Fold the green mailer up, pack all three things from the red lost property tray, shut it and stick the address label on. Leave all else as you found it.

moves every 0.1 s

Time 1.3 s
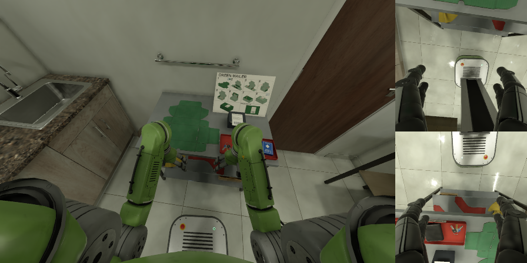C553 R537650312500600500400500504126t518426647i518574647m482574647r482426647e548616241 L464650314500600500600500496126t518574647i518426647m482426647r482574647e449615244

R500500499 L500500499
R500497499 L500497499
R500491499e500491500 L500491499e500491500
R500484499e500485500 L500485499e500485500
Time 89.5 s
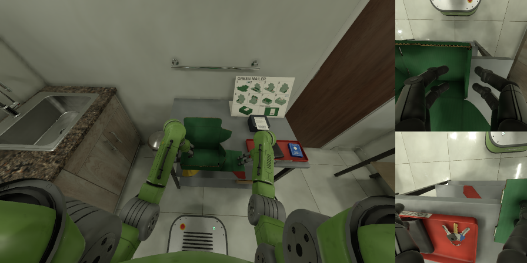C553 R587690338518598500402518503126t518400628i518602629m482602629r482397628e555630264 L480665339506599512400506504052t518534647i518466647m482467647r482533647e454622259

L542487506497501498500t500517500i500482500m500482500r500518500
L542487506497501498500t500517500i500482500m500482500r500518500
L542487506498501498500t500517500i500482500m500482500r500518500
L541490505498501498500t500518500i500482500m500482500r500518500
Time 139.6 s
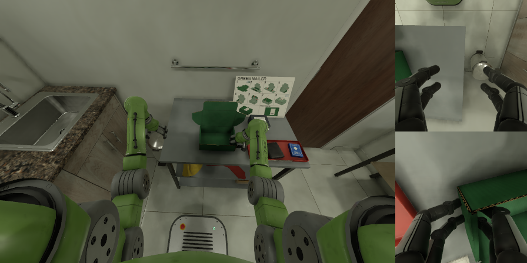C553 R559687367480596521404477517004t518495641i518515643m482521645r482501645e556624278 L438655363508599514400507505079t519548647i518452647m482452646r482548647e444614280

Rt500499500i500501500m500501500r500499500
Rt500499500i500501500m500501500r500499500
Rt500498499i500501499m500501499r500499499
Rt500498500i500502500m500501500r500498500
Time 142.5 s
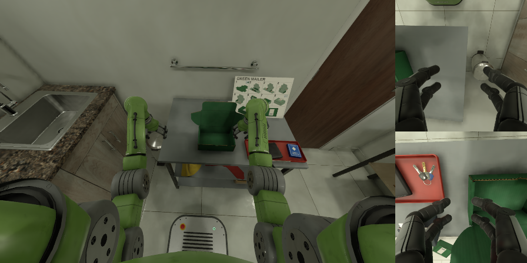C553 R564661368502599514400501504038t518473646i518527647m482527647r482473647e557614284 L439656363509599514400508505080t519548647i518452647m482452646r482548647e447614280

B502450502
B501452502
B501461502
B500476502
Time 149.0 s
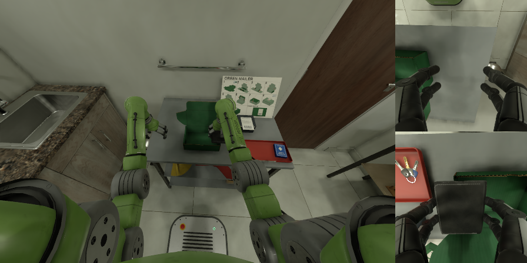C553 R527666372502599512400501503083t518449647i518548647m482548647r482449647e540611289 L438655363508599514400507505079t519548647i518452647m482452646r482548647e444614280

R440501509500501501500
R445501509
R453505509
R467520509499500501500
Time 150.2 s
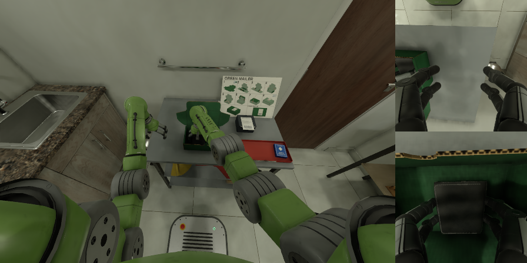C553 R498689379500600502400500505083t518449647i518548647m482548647r482449647e524603308 L438655363508599514400507505079t519548647i518452647m482452646r482548647e444614280

Re502505498
hold
hold
R502499499501500500500t500510500i500483499m500483499r500521499
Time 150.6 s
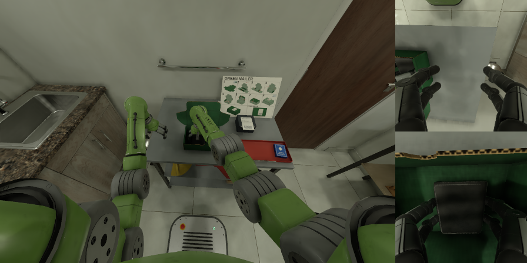C553 R499689379500600502400500505083t518449647i518549647m482548647r482449647e524603308 L438655363508599514400507505079t519548647i518452647m482452646r482548647e444614280

R502497498t500503500i500494500m500494500r500507500
Rt500499500i500501500m500501500r500499500
Rt500499500m500501500r500499500
Rt500499500i500501500m500501500r500499500
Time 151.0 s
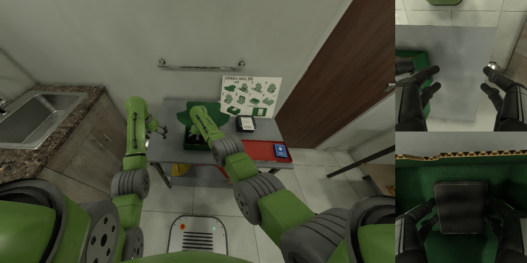C553 R499689379501600503400500505088t518447647i518551647m482551647r482447647e524604307 L438655363508599514400507505079t519548647i518452647m482452646r482548647e444614280

R500495499t500498500i500501500m500501500r500499500
R500475498503500500500t500495500i500505500m500505500r500495500e503510487
R501453495506500500500t500492500i500509500m500509500r500492500
R508445490507500500500t500495500i500507500m500507500r500494500
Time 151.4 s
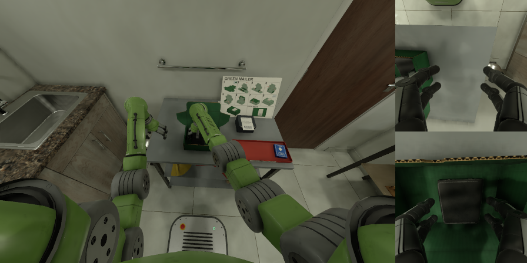C553 R499681379501600507400500505099t518442647i518556647m482556647r482442647e525608302 L438656362508599514400507505079t519548647i518452647m482452646r482548647e444614279

R516452487506500500500r500498500
R529469487t500501500
R540486489
R552495490
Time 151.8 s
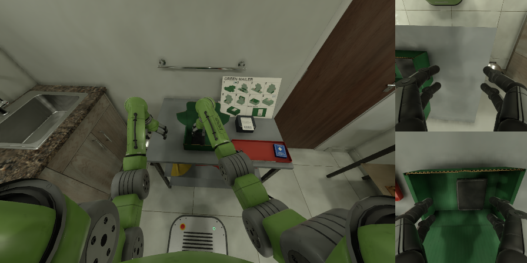C553 R509667375500599513400500505103t518440647i518560647m482560647r482440647e532612294 L438656363508599514400507505079t519548647i518452647m482452646r482548647e444614280

R558498491
R561497491
R562498490498500499500
R562498490
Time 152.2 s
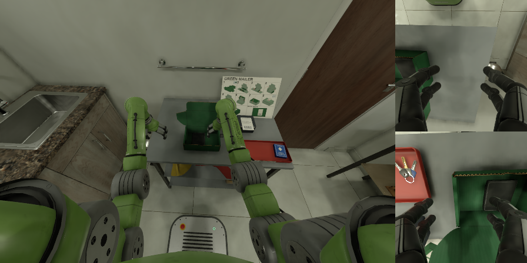C553 R533666371500599512400500505103t518441647i518560647m482560647r482440647e542615288 L438656363508599514400507505079t519548647i518452647m482452646r482548647e444614280

R561499490499501500500
R560500489499509500500
R560499488499518501500
R560499487499525502500
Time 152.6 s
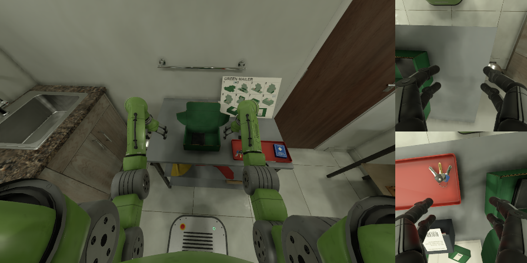C553 R557666368500599510401499517103t518441647i518560647m482560647r482440647e551615285 L438656363508599514400507505079t519548647i518452647m482452646r482548647e444614280

R560499486499529502500
R560499485499531502500
R559499486498532502500
R559499487498532502500
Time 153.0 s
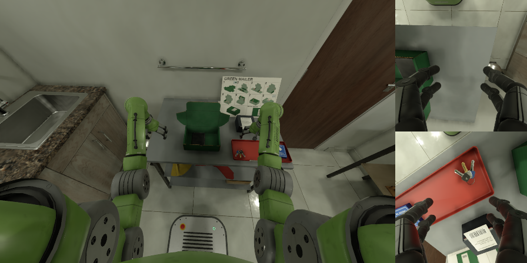C553 R582666362500600508417496556103t518440647i518560647m482560647r482440647e561614284 L438656363508599514400507505079t519548647i518452647m482452646r482548647e444614280

R559499489499532502500
R559502490499534502500
R559505491498536501500
R559509493497537501500
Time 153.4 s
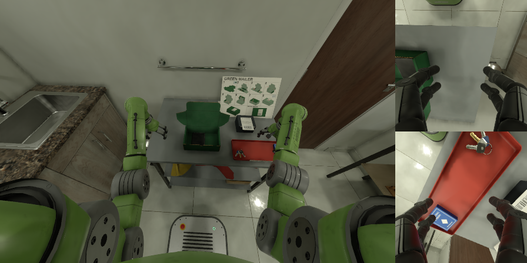C553 R606667359500600505453495588103t518441647i518560647m482560647r482440647e571609286 L437656363508599514400507505079t519548647i518452647m482452646r482548647e444614280

R558513493497538501500
R558516494497538500500e535491517 Le500499501
R554516495498535500500
R534509497499522500500
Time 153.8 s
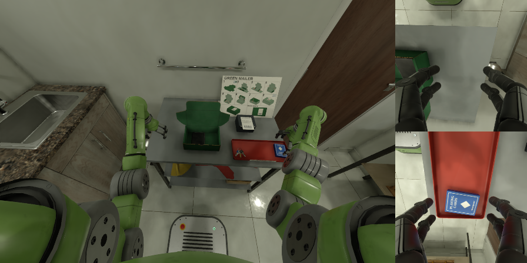C553 R630672356499600500504500600103t518441647i518560647m482560647r482440647e586603293 L437655363508599514400507505079t519548647i518452647m482452646r482548647e444612280

R513501499
hold
hold
R497498499500500499500
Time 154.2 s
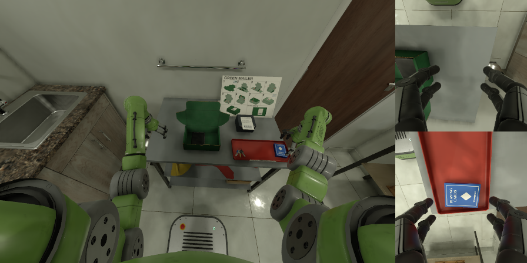C553 R633673356499600500512500599103t518441647i518560647m482560647r482440647e588601294 L437655363508599514400507505079t519548647i518452647m482452646r482548647e444612280

hold
R498507500
R496520501t500507500i500491501m500491501r500510501
R495529501t500501500i500499500m500500499r500501500
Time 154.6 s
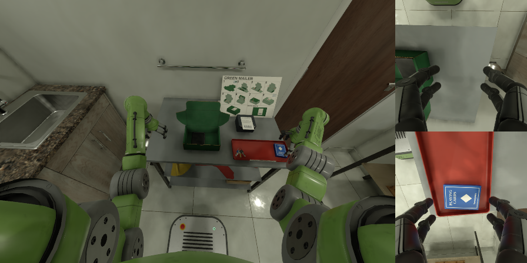C553 R633676357500600500512500599100t518442647i518558647m482558647r482442647e588603295 L437655363508599514400507505079t519548647i518452647m482452646r482548647e444612280

R497529500t500504500i500494500m500494500r500506500
R499524499t500498499i500503499m500503499r500497499
R499518499
R499512499
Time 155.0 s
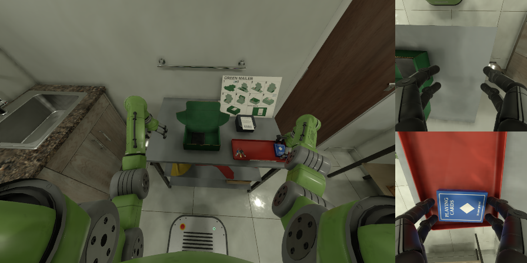C553 R632687357500600500512500599098t518443646i518557647m482557647r482443647e588605296 L437655363508599514400507505079t519548647i518452647m482452646r482548647e444612280

R499505499t500499500
hold
hold
hold
R499498498t500507500i500494500m500495500r500506500
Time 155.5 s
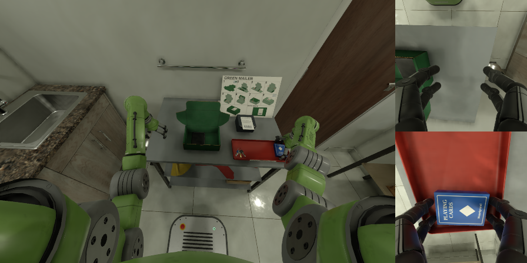C553 R632689357500600500512500599099t518442646i518558647m482558647r482442646e588606296 L437655363508599514400507505079t519548647i518452647m482452646r482548647e444612280

R499497498t500512500i500489500m500489500r500512500
R499498499t500503501i500496501m500496501r500504501
R499500499t500506501i500489501m500490501r500511501
Rt500513500i500478500m500480500r500521500
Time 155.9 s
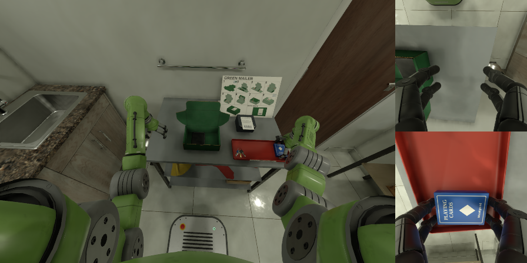C553 R632688357500600500512500599088t518449647i518553647m482552647r482448647e588606296 L437655363508599514400507505079t519548647i518452647m482452646r482548647e444612280

R499498498t500518499i500473499m500475499r500527499
R499490498
R499479499t500516499
R499464500
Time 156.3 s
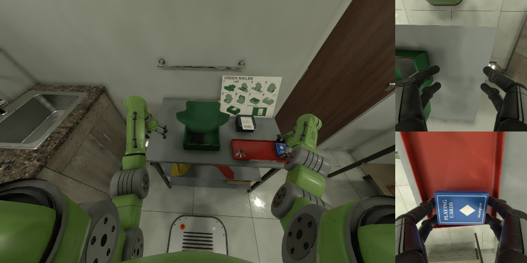C553 R632683357500600500512500599086t518450647i518552647m482551647r482449647e588605295 L437655363507599514400507505079t519548647i518452647m482452646r482548647e443612280

R499457499
R499468498
R498487498
hold
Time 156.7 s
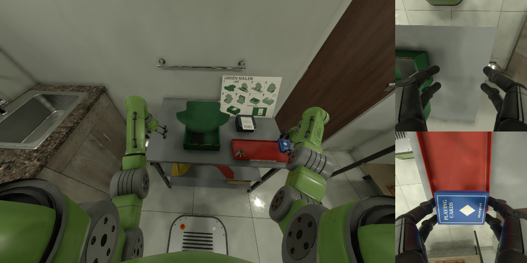C553 R632673357500600500512500599086t518450647i518552647m482551647r482449647e587602294 L437655363508599514400507505079t519548647i518452647m482452646r482548647e444612280

hold
R477493506501486499500
R454486511502472499500
R440483514503465499500
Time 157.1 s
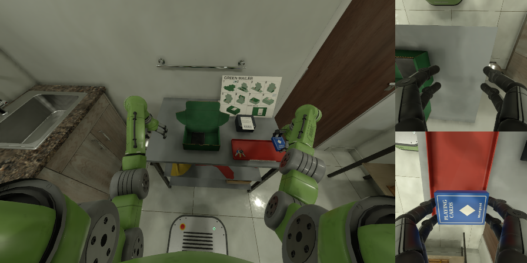C553 R620671360501600502487498599086t518450647i518552647m482551647r482449647e581604293 L437655363507599514400507505079t519548647i518452647m482452646r482548647e443612280

R440484513503465499500
R440487512503464499500
R440490511502465499500
R440494509502468499500
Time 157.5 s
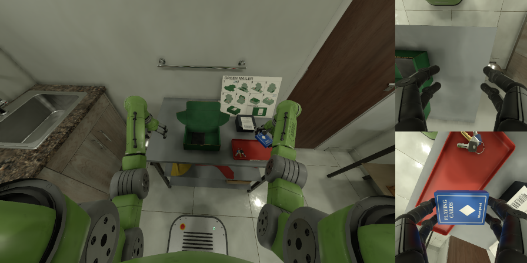C553 R597666365501600506442495581086t518450647i518552647m482551647r482449647e569608289 L438655363508599514400507505079t519548647i518452647m482452646r482548647e444612280

R439496507502471499500
R438497505502474498500
R438497505501477498500
R438498504501478498500
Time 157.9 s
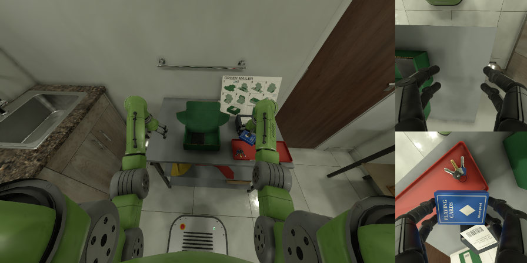C553 R572665368502600509417496556086t518450647i518552647m482551647r482449647e558611286 L438655363508599514400507505079t519548647i518452647m482452646r482548647e444612280

R438498504501478499500
R439498504501478499500
R440498505502479499500
R440499505502481499500
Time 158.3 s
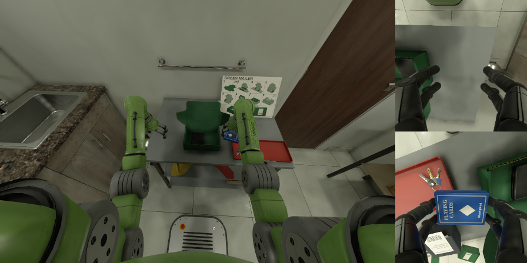C553 R547665369501599512404498528086t518450647i518552647m482551647r482449647e549612285 L438655363508599514400507505079t519548647i518452647m482452646r482548647e444612280

R440499506501485499500
R440499507500489499500
R440500508500493500500
R441500510500494500500
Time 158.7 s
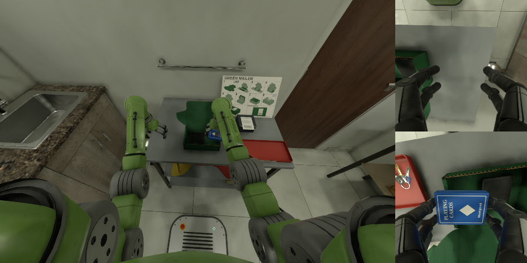C553 R523665373501599512401500514086t518450647i518552647m482551647r482449647e539610289 L438655363508599514400507505079t519548647i518452647m482452646r482548647e444612280

R442501511500494500500
R447502511501494500500
R455505511501494500500
R469519510499496500500
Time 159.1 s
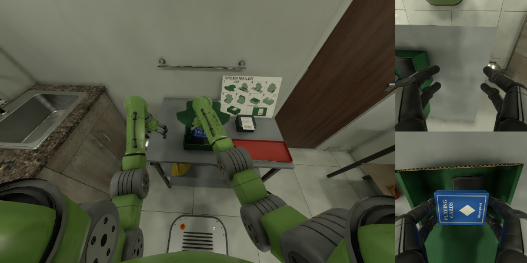C553 R502667378501599512400501506086t518450647i518552647m482551647r482449647e529606296 L438655363508599514400507505079t519548647i518452647m482452646r482548647e444612280

R482534509497498501500
R494539506495499501500
R500532503495500501500
R502522501496500501500
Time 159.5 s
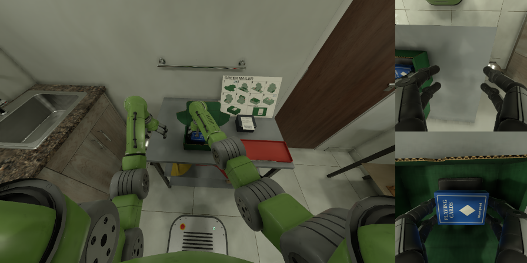C553 R498682380501600504400501505086t518450647i518552647m482551647r482449647e524603305 L438655362508599514400507505079t519548647i518452647m482452646r482548647e444612279

R503515500498500501500
R502507500
hold
hold
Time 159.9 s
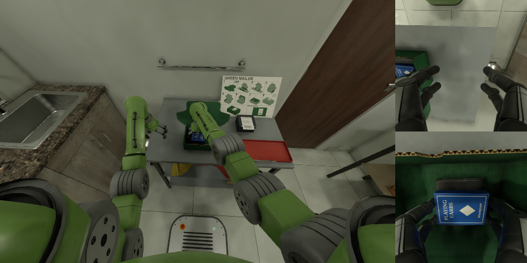C553 R498684381500600503400500504086t518450647i518552647m482551647r482449647e524602308 L438655363508599514400507505079t519548647i518452647m482452646r482548647e444612280

hold
R502500498t500512500i500480500m500482500r500519500
R502499498t500504500i500493500m500494500r500507500
R502499498t500499500i500501500m500501500r500499500
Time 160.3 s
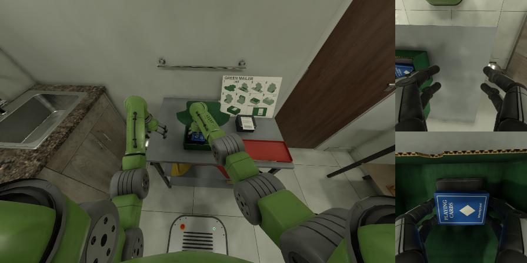C553 R499684380500600503400500504089t518449647i518554647m482552647r482448647e524602308 L438655363508599514400507505079t519548647i518452647m482452646r482548647e444612280

Rt500499500i500501500m500501500r500499500
Rt500498500i500501500m500501500r500498500
R501495498t500498500i500502500m500502500r500498500
R501476496504500500500t500493500i500505500m500506500r500494500e504512485
R504456493507500500500t500492500i500508500m500508500r500493500
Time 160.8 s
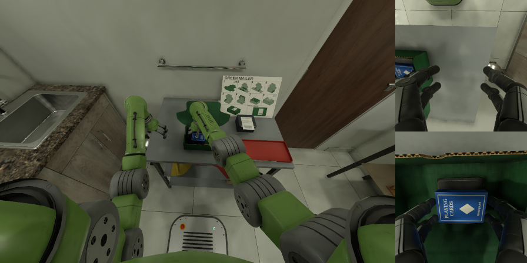C553 R499681380500600505400500504095t518445647i518557647m482555647r482444647e525604305 L438655362508599514400507505079t519548647i518452647m482452646r482548647e444613279

R513454488507500500500i500505500m500505500
R523463486505500499500i500502500
R538479487
R550490490
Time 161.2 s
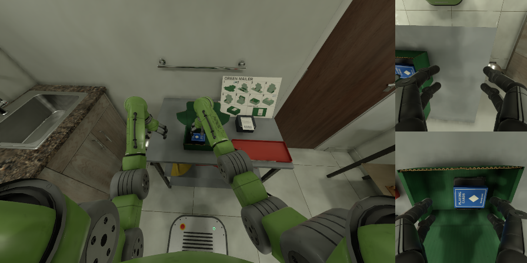C553 R507666376501599513400500504106t518439647i518561647m482560647r482439647e531610295 L438655363508599514400507505079t519548647i518452647m482452646r482548647e444613280

R558497491
R560498491498500500500
R560498490
R559498490
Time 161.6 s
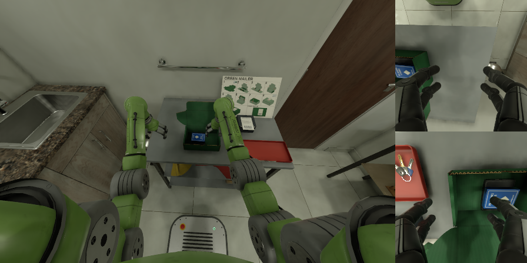C553 R530665373500599512400500504106t518439647i518561647m482560647r482439647e541613289 L438655363508599514400507505079t519548647i518452647m482452646r482548647e444613280

R556498490
R552499489499502500500
R540499488499512501500
R528499486498523501500
